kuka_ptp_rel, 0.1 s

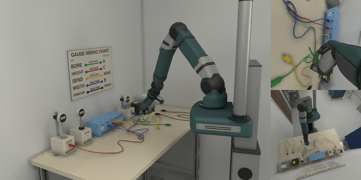R joints 32 34 124 -12 -65, 466 -283 99, -9 -59 -80, 91 29 -31, 4, tips 18 34 106, 19 60 107, 6 45 63. Torso joints 699. Base. Camera 9 1314 626, 32 -92 -22, -95 -32 -3

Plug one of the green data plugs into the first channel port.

PTP_REL {A1 -2.61, A2 0.06, A3 -0.65, A4 1.51, A5 -2.33}
GRIP(0.0)
